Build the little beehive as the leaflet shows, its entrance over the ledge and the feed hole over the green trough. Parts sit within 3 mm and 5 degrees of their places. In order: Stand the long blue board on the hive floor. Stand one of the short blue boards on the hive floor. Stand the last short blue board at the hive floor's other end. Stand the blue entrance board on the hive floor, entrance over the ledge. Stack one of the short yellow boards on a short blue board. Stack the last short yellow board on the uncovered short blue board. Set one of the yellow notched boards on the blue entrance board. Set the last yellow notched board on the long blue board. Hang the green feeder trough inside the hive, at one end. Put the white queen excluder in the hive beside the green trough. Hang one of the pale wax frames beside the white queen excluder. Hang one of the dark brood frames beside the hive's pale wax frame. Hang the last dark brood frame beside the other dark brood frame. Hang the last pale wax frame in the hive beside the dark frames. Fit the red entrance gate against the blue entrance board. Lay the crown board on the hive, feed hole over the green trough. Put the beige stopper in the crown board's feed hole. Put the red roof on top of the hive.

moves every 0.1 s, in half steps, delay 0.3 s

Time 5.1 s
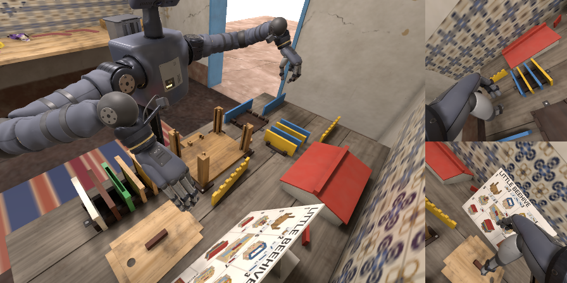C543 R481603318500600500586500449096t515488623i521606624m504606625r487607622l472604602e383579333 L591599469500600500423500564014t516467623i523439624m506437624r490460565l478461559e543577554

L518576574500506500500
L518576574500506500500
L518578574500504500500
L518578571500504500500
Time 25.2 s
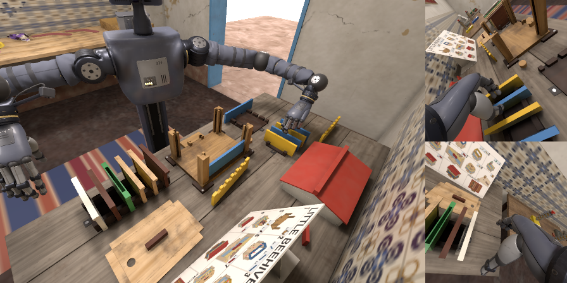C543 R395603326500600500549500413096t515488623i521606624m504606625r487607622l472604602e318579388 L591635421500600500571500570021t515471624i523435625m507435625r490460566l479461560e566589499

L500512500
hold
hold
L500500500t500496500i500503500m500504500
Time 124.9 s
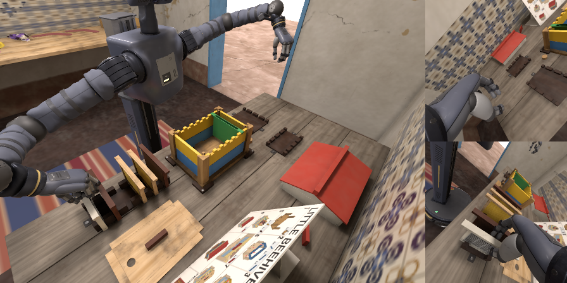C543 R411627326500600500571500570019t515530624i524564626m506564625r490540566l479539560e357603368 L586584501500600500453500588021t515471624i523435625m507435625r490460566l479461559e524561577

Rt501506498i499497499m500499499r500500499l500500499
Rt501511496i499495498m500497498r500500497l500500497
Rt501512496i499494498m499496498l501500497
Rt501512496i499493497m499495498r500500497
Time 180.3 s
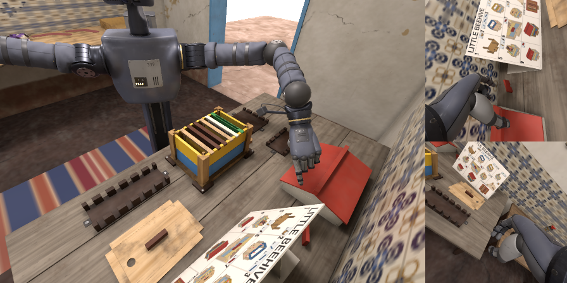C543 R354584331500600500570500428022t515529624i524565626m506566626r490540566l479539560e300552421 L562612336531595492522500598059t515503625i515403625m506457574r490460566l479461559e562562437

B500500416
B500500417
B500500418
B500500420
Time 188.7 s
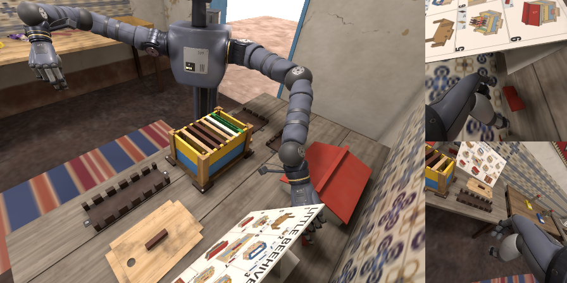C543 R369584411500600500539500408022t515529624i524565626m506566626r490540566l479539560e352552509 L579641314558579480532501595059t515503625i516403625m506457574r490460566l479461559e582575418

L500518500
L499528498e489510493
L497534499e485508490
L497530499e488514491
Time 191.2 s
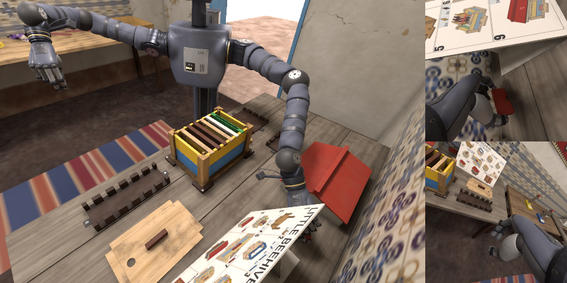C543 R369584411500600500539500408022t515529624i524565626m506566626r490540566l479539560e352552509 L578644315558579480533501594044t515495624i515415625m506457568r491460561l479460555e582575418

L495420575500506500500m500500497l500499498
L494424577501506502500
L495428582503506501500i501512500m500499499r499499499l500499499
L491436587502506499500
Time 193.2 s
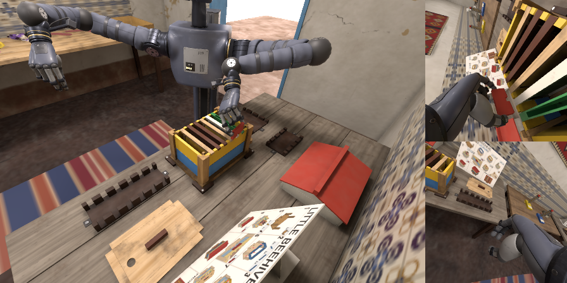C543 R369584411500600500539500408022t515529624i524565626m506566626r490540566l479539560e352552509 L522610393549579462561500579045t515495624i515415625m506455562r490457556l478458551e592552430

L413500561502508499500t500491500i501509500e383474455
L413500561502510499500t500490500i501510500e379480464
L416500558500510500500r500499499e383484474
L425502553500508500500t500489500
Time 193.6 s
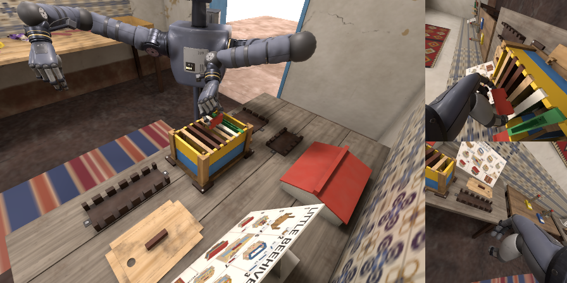C543 R369584411500600500539500408022t515529624i524565626m506566626r490540566l479539560e352552509 L502610407546579459566500575045t515495624i515414625m506455563r490458557l478458551e568546418

L446514539500506500500
L471530522i500511499m500500499
L491560508
L500588500t501489500
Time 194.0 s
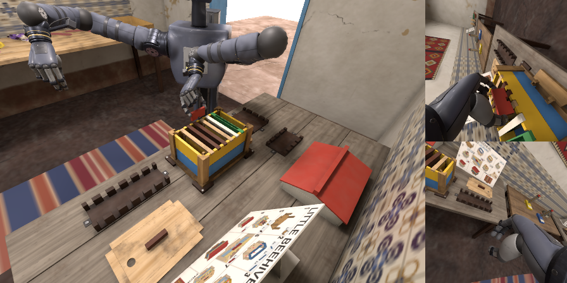C543 R369584411500600500539500408022t515529624i524565626m506566626r490540566l479539560e352552509 L486611418544579456571500571045t515495624i515415625m506455563r490457556l478458551e545544414

L502598499t501490500i501509500e468560482
L500592500t501492500i501507500m500500501e469556486
L498564501t500494500i501506500m500501502r500501501l500500501e479542492
L501534502m500501503r500501502l500501502e491524496
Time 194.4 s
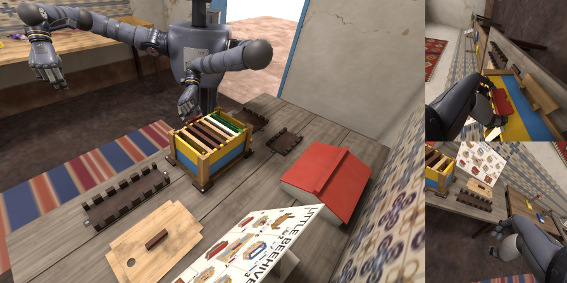C543 R369584411500600500539500408022t515529624i524565626m506566626r490540566l479539560e352552509 L485628419544579456571500571045t515495624i515415625m506455562r490457556l478458551e537555410

L501514502m500501503r500501502
Lr500501502
Ll501500501
hold
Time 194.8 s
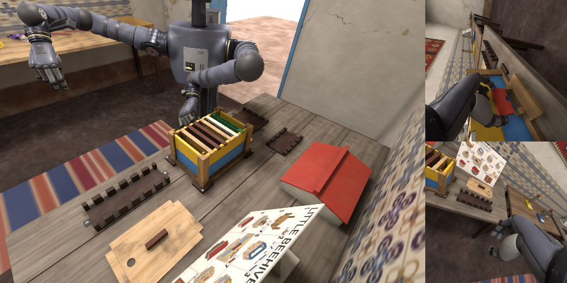C543 R369584411500600500539500408022t515529624i524565626m506566626r490540566l479539560e351552509 L484638419543579456571500570045t515495624i515414625m506456565r490458558l478459553e533561409

L502500499
L502502496
L504506495497500499500
L507510491496500498500
L507510491496502498500
L504510495
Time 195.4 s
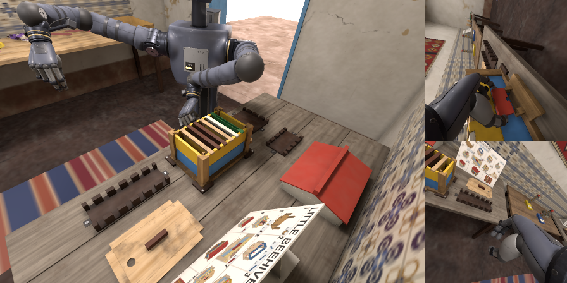C543 R369584411500600500539500408022t515529624i524565626m506566626r490540566l479539560e351552509 L485638418543579456571500570045t515495624i515414625m506456566r490459559l479459554e534562409

L502512499
L500514500
L500518500
L500520500
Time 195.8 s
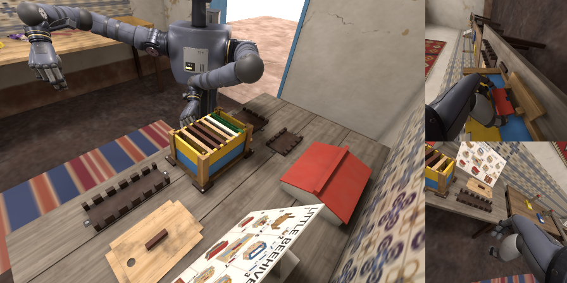C543 R369584411500600500539500408022t515529624i524565626m506566626r490540566l479539560e352552509 L486641417544577454572501570045t515495624i515414625m506456566r490459559l479459554e534563409

L500518500
L500514500t503492501i500508500
L503510501t504491501i500510500m500500499r499499499l500500499
L503506501t504488501i500511500r499499498
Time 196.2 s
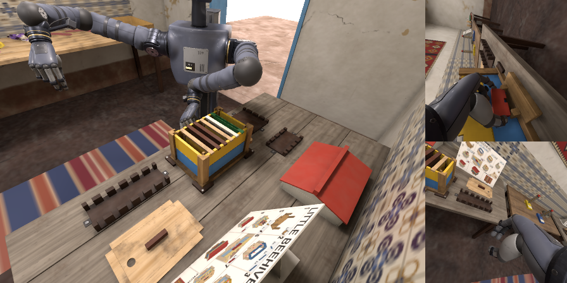C543 R369584411500600500539500408022t515529624i524565626m506566626r490540566l479539560e351552509 L485644417544577454572501570046t513496624i515414625m506456566r490459559l479459554e532566408

Lt505485500i501515500m500499498l500499498
Lt505479499i501521498m500499498r500499498
Lt505477499i501523498
Lm500500499
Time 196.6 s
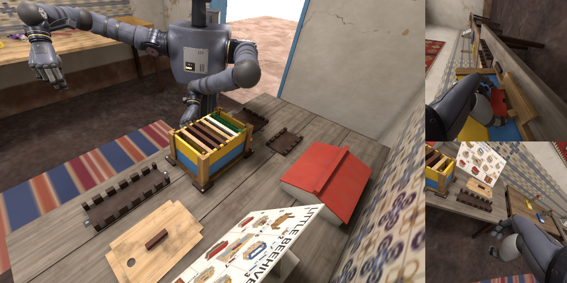C543 R369584411500600500539500408022t515529624i524565626m506566626r490540566l479539560e351552509 L485645417544577454572501570046t513496624i515413625m506456565r490458558l478459552e532567408

L502500499t506479499i502522498m500500499
L502496499t506480499i502520498
L503486501t505481500i502519499e501484502
L503478501t503482499i501518499l500500499
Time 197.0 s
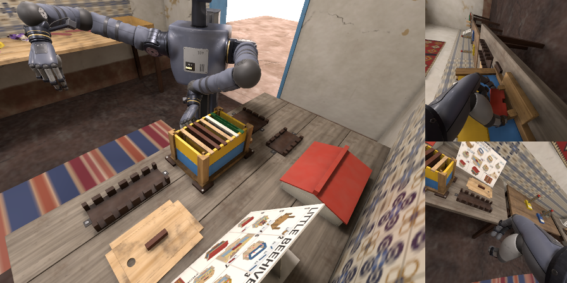C543 R369584411500600500539500408022t515529624i524565626m506566626r490540566l479539560e351552509 L485645417544577454572501570046t513495624i514414625m506455563r490457557l478458551e532567408

L500476500t500483499i501517499
L497480502i501516499
L492486507t499484500r500500499
L488492512t499485500i502515500
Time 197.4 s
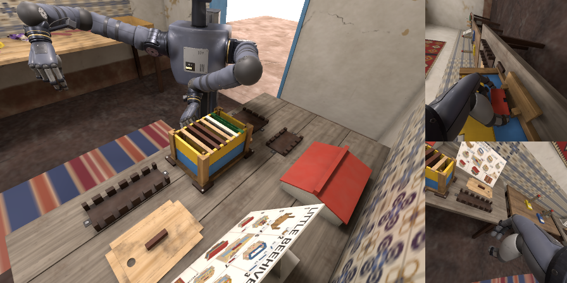C543 R369584411500600500539500408022t515529624i524565626m506566626r490540566l479539560e352552509 L486642417544577454572501570046t517496624i514414625m506455563r490457556l478458551e533563409

L488496512t499486500i502514500
L493496509
Lt499481499i501518499
Lt500479499i501521498
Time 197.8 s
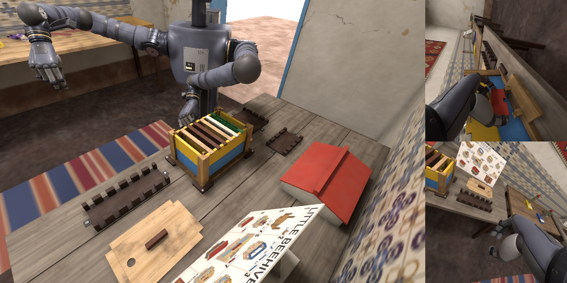C543 R369584411500600500539500408022t515529624i524565626m506566626r490540566l479539560e351552509 L484639419544577454572501570046t516496624i515414625m506455563r490457556l478458550e531563409

L500500500t500478499
Lt501479499
Lt501480499i502519498
L498500501498500501500
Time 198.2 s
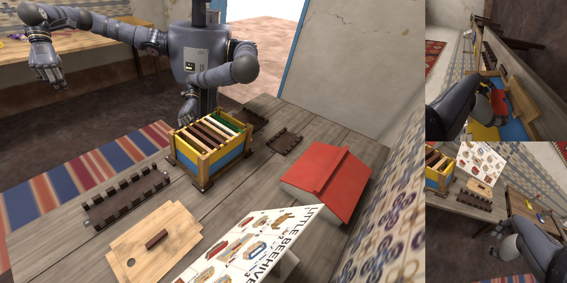C543 R369584411500600500539500408022t515529624i524565626m506566626r490540566l479539560e351552509 L483639420544577454572501570046t515496624i515414625m506455563r490457556l478458550e530563409

L498502504496500505500t501481499i502518499
L495506507493500509500t500483499i501516499
L493508511490500511500i501515499
L490508515486502513500t500484500
L490508515485502514500t501485500i501514499
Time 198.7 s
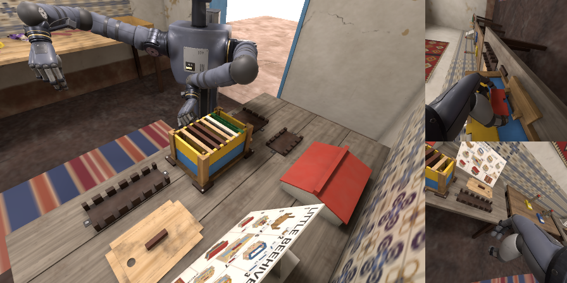C543 R369584411500600500539500408022t515529624i524565626m506566626r490540566l479539560e351552509 L482640420541577452571506570046t515496624i515414625m506455563r490457556l478458550e529564409

L493508511487502510500t501486500
L495506507492502507500i501513500
L498510504496500505500e484510505
L500514500t500486500i500512500e489504502
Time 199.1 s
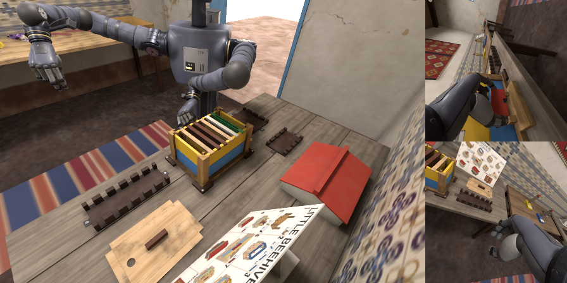C543 R369584411500600500539500408022t515529624i524565626m506566626r490540566l479539560e351552509 L480641423534575443571519568047t515496624i515414625m506455563r490457556l478458550e522570410

L500516500t501483500i501516499e490510503
L500518500t501480499i501519498
L500518500t501479499i502520498
L500516500t500480499
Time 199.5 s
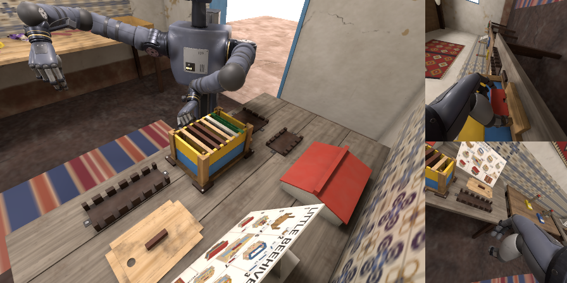C543 R369584411500600500539500408022t515529624i524565626m506566626r490540566l479539560e352552509 L480644423532575442571522567046t515496624i515414625m506455563r490457556l478458550e520572410

L501510502t500481500i501517499
L500504500t500486500i500512500
L500502500t500495500i500504500
Lt500501500i501500500
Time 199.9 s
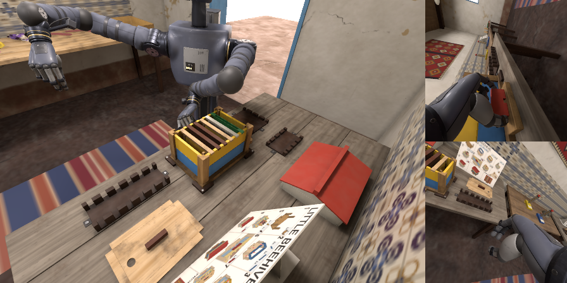C543 R369584411500600500539500408022t515529624i524565626m506566626r490540566l479539560e352552509 L480648423532575442571522567046t515496624i515415625m506455563r490457556l478458550e519574410

Lt501502500i501498500
Lt500503500i500497500
Lt500504500i500496500
Lt500507500i500491500m500501505r500502504l500501503
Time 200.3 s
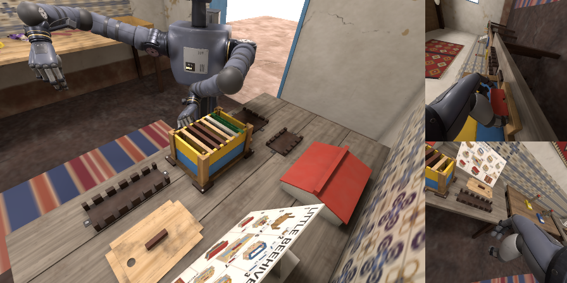C543 R369584411500600500539500408022t515529624i524565626m506566626r490540566l479539560e352552509 L479648423532575442571522567049t515498624i516412625m506455563r490457556l478458550e519574410

Lt500504500m500500506r500501504
Lm500500506r500502507l501502506
Lm500500506r500501505l501501503
Lm500501505r500500504
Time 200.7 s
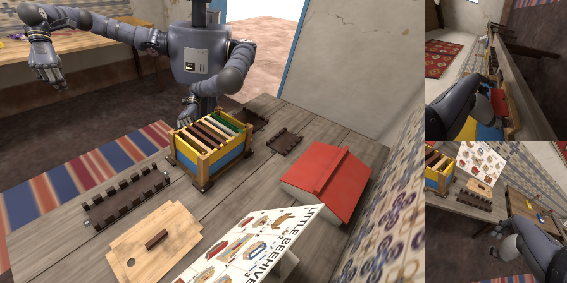C543 R369584411500600500539500408022t515529624i524565626m506566626r490540566l479539560e352552509 L480648423532575442571522567060t515504624i515403625m506456567r490459559l478459553e519574410

L500498500502500496500r500500502l500500502
L500494500506500494500r500500502l500500503
L500490500512498493500m500500501l500500502
L500488500516498491500r500500501l501500502
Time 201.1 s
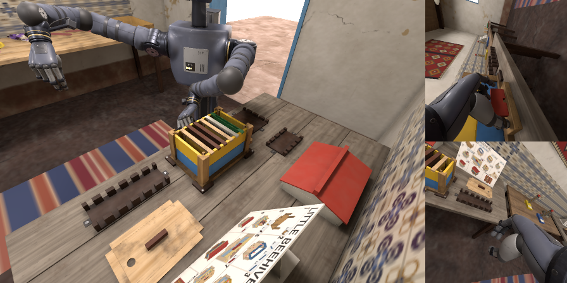C543 R369584411500600500539500408022t515529624i524565626m506566626r490540566l479539560e352552509 L480648423533575443571520567059t515504624i515402625m506456573r490459564l478460556e519574410

L500488500516500488500
L499488498515500489500
L500490500511498491500
L500494500509498495500
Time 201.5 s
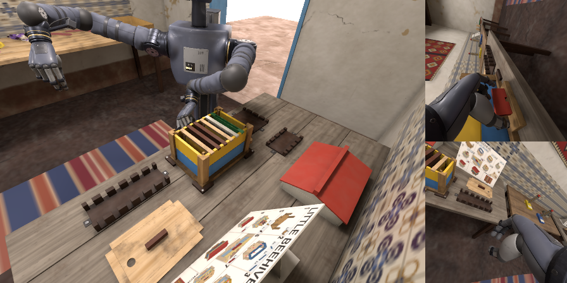C543 R369584411500600500539500408022t515529624i524565626m506566626r490540566l479539560e352552509 L480645424539578451572508569059t515504624i515402625m506457574r490460566l479461559e523570409

L500496500505500497500
hold
L500500500
hold
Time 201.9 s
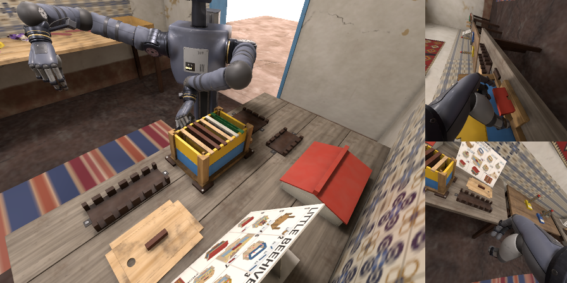C543 R369584411500600500539500408022t515529624i524565626m506566626r490540566l479539560e352552509 L480644424543579456571500570059t515504624i515402625m506457574r490460566l479461560e525568409

hold
L499502498
L499504498
L499504498
L499504498
hold
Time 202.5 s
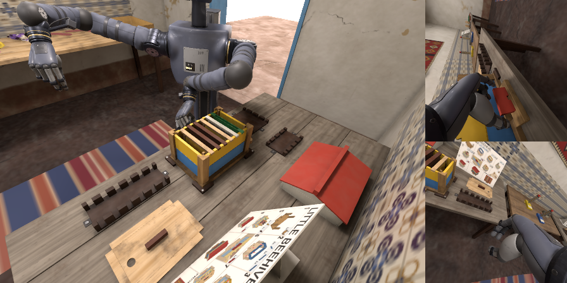C543 R369584411500600500539500408022t515529624i524565626m506566626r490540566l479539560e352552509 L480644424543579456571500570059t515504624i515402625m506457574r490460566l479461560e525569409

hold
Lt500496500i499505500
Lt500489500i499512500
Lt500494501i500506501m500500499
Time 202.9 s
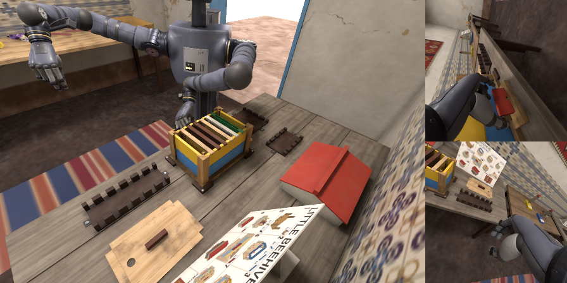C543 R369584411500600500539500408022t515529624i524565626m506566626r490540566l479539560e352552509 L479645423543579456571500570059t515504624i515402625m506457574r490460566l479461560e525569409

Lt500498500i500501500m499500500
Lt500499500i500502500m500500501
Lt501490500i501511500m500500499r500500499l500500499
Lt500499500i500501500m501500500r500500501l500501500
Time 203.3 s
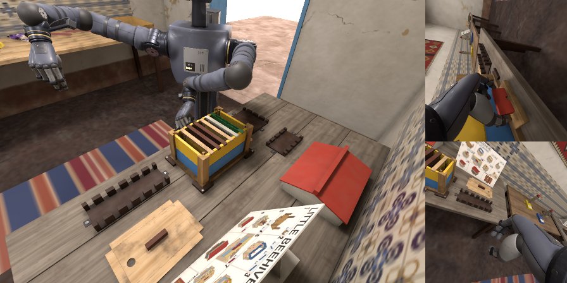C543 R369584411500600500539500408022t515529624i524565626m506566626r490540566l479539560e352552509 L479645423543579456571500570048t515496625i515410626m506457574r490460566l479461560e525569409

Lt500498500i500502500r500500501
Lt500489500i500510500m500500498r500500498l500500499
Lt501480499i502520499m500500497l501500497
Lt501479498i502521498m500500497r500500497
L500496500t501478498i502522498m500500497r500500497l501499497
L500490500m500500497r500500497l501500497e500486500
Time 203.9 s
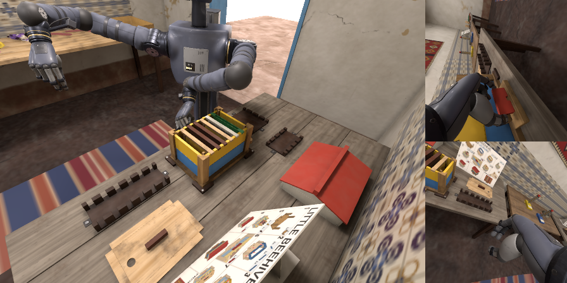C543 R369584411500600500539500408022t515529624i524565626m506566626r490540566l479539560e352552509 L479645423543579456571500570044t515494625i515414626m506456572r490460564l479461558e525569409

L500480500i501521498m500500497r500500497l500500498
L501470502t501479498i501520498m500500497r500500497l500500498
L503472501
L504478495t501480498m500500497r500499497l500499498
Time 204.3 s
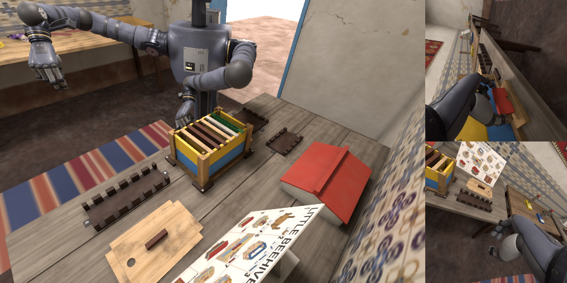C543 R369584411500600500539500408022t515529624i524565626m506566626r490540566l479539560e351552509 L479643423543579456571500570043t515493625i515414626m506456568r490460561l479461555e525567409

L512490488t501481499i501519499m500500497
L520500483t501482499i501518499
L524504481t501483499i501516499m500499498r499499499l500499499
L521502481i501517499
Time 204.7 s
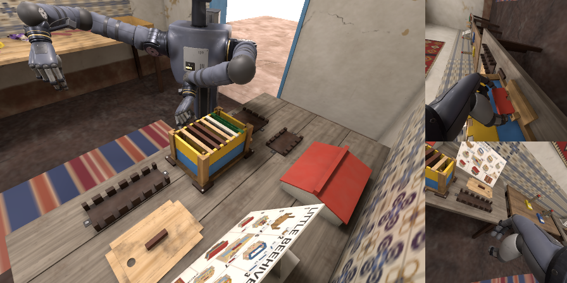C543 R369584411500600500539500408022t515529624i524565626m506566626r490540566l479539560e351552509 L481638422543579456571500570043t515493624i515414626m507456565r490459558l479460552e529563409

L515502486m500499499r500499499l500499499
L509502492r500499499
hold
hold
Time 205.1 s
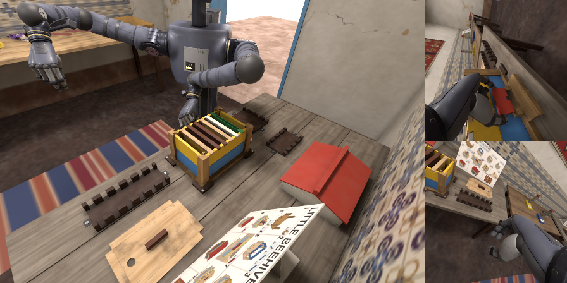C543 R369584411500600500539500408022t515529624i524565626m506566626r490540566l479539560e351552509 L485639418543579456571500570044t515493624i515414626m506455563r490458557l478459551e535562408

hold
L500500500497500499500
L502502499496500498500
L502504499498500497500
L500506500
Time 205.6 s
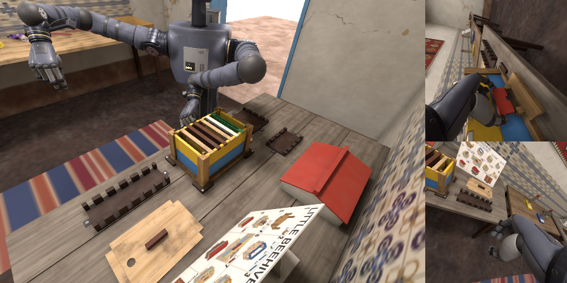C543 R369584411500600500539500408022t515529624i524565626m506566626r490540566l479539560e351552509 L485639418543579456571500570044t515493624i515414626m506455563r490458556l478459551e535562408

L500510500499500498500e491500501
L502514499
L500516500
L501516502
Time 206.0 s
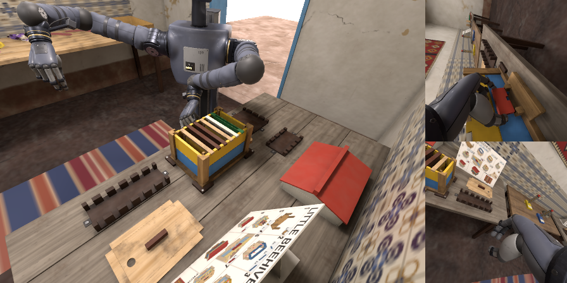C543 R369584411500600500539500408022t515529624i524565626m506566626r490540566l479539560e352552509 L486640418545577455571500570044t515493624i515414626m506455563r490458556l478459551e533563409

L500516500
L500516500
L500512500
L500508500
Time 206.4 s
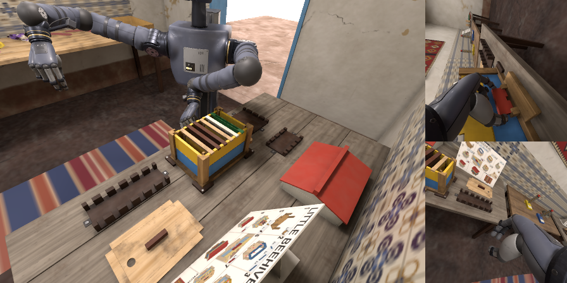C543 R369584411500600500539500408022t515529624i524565626m506566626r490540566l479539560e352552509 L486644418545577455571500570044t515493624i515414626m506455563r490458556l478459551e532565408

hold
hold
hold
Rt500492500i500508500m500507500 Lt501492500i501508500
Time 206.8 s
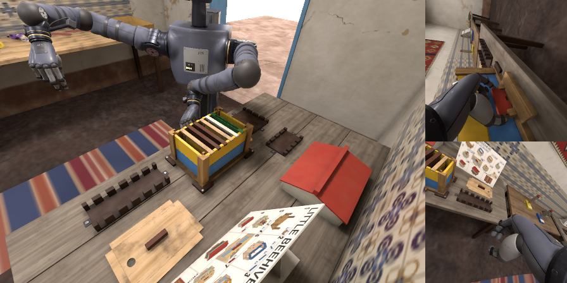C543 R369584411500600500539500408022t515529624i524565626m506566626r490540566l479539560e352552509 L486645418545577454571500570044t514494624i514414626m506455563r490458556l478459551e532567408

Rt500483500i500517500m500516500 Lt501500500i501500500
Rt500477500i500523500m500522500 Lt500501500i500498500
Rt500475500i500524500m500524500 Lt500502500i500497500
Rm500516499 Lt500503500i500497500
Lt500505500i500495500m500501503r500501502l500501501
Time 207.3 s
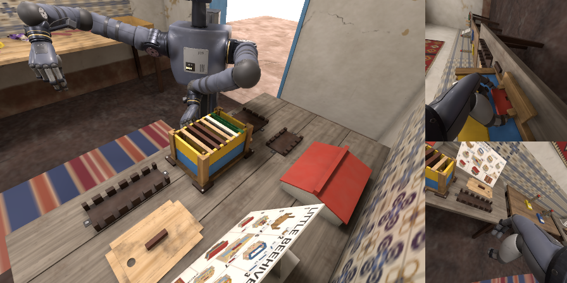C543 R369584411500600500539500408045t515517625i524577626m506577626r490540566l479539560e352552509 L486646418545577454571500570046t514495624i514413626m506455563r490458556l478459551e532567408

Lt501504500m500501507r500503503l501503503
Li501497500m500502507r500501506l501502505
L499496503m500500506r500500504
L496492505m500500505r500500503l500500502
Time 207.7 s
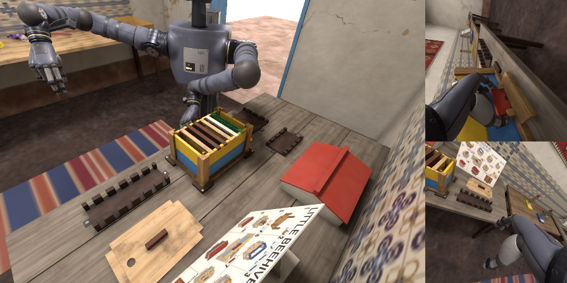C543 R369584411500600500539500408086t515496625i524597626m506597625r490540566l479539560e352552509 L486646418545577455571500570052t514499624i514408626m506456564r490459557l478459552e532567408

L492482510r500500502l500500502
L488472514r500500502
L488458512r500500502l500500502e491472505
L492442507m500500501r500500502e503458505
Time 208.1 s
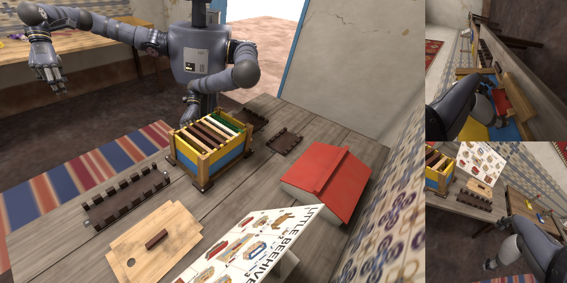C543 R369584411500600500539500408086t515496625i524597626m506597625r490540566l479539560e352552509 L485645418545577455571500570054t515500624i515406626m506457573r490460562l479461556e531566408

L498424504r500500502l501500502e518448508
L501408502e529438511
L505398497501500502500e542428517
L511396491e554408529
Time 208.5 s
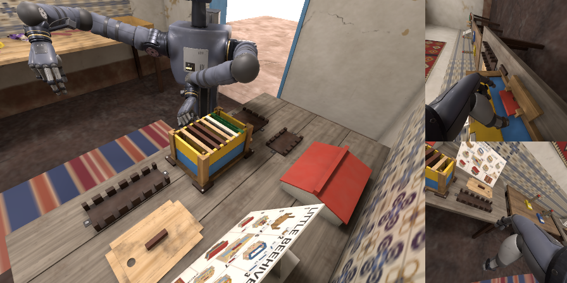C543 R369584411500600500539500408086t515496625i524597626m506597625r490540566l479539560e352552509 L483634421545577455571500570054t515500624i515406626m506457574r490460565l478461558e532558410

L525402483505500504500e583416535
L542410473510500508500e622450535
L558418464511500510500
L565422457512500512500
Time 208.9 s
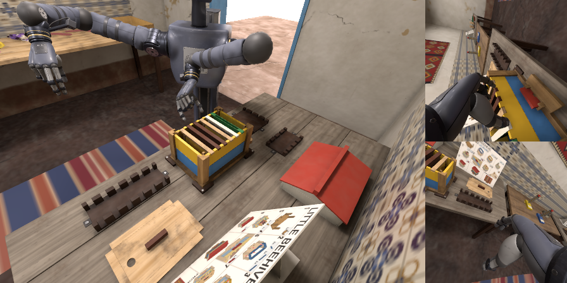C543 R369584411500600500539500408086t515496625i524597626m506597625r490540566l479539560e352552509 L485612419544578455572500570054t515500624i515406626m506457574r490460566l479461559e545540415

L568426453513500514500e641528547
L569432452513500514500
L576448448514502512500
L583468444515502514500
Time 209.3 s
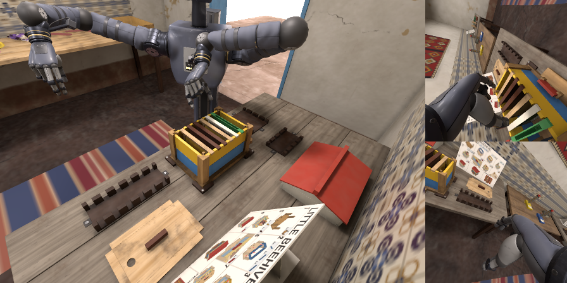C543 R370584411500600500539500408086t515496625i524597626m506597625r490540566l479539560e352552509 L497594411537585462572500570054t515500624i515406626m506457574r490460566l479461560e577540425

L590486440516500516500
L592496439516500516500
L591500437518500515500
L589500438518500515500
